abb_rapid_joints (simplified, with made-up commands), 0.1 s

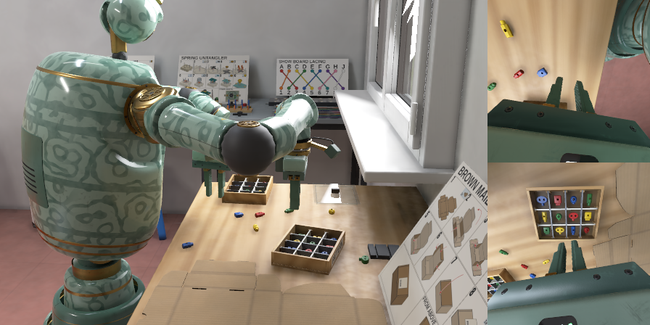R joints 124 94 -112 133 -126 110 48, 347 -395 127, 0 1 -100, -70 -71 -1, 12. L joints 90 -5 -92 107 116 -113 6, 316 -91 71, 0 1 -100, -60 80 1, 24. Torso joints 241. Base. Camera -402 -1282 574, 54 79 -29, 82 -57 -1
T_ROB_R: MoveAbsJ [123.6,93.8,-111.5,132.7,-126.3,110.1,48.1], v10, fine, tool0;
T_ROB_R: g_MoveTo 11.9;
T_ROB_L: MoveAbsJ [90.1,-4.8,-92.4,106.8,115.5,-113.0,5.7], v10, fine, tool0;
T_ROB_L: g_MoveTo 24.4;
Set_torso [241.5];
Set_base [0.0,0.0,0.0];

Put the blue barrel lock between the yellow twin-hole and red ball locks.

T_ROB_R: MoveAbsJ [123.4,95.0,-110.8,132.2,-127.3,111.7,45.7], v80, fine, tool0;
T_ROB_L: MoveAbsJ [89.6,-6.1,-92.1,105.4,114.9,-113.3,3.2], v80, fine, tool0;
